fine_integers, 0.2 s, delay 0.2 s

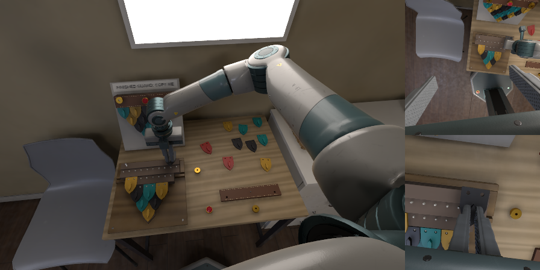R 581 -62 99, 0 0 -100, -29 -96 0, 9. L 611 170 690, 0 0 -100, 0 -100 0, 128. Base. Head -21 50. Camera 129 -28 767, 59 -24 -77, -37 -93 0
58070,-6223,9855,31029,-4625,-5,889,61083,17008,69000,-31407,-17,39,12800,0,0,0,-3750,8730

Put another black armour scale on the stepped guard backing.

54325,4469,9082,31077,-4254,45,0,61065,17040,68999,-31407,-19,17,12800,5,0,1,-3746,8723
